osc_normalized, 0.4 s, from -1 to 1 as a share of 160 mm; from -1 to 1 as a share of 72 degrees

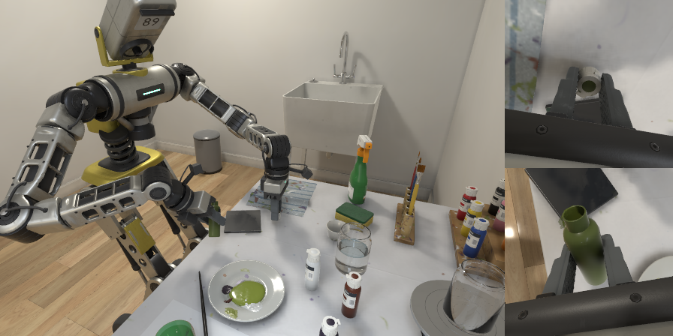R 419 -162 76, 31 56 -77, 93 -1 36, 29. L 532 -9 35, 3 -8 -100, 13 -99 8, 24. Camera 804 -710 556, -40 80 -44, 90 44 -2

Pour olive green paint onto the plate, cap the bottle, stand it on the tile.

[0.000, 0.000, 0.000, 0.000, 0.000, 0.000, 0.64, -0.233, -0.316, 0.388, -0.246, -0.011, 0.325, 1.00]
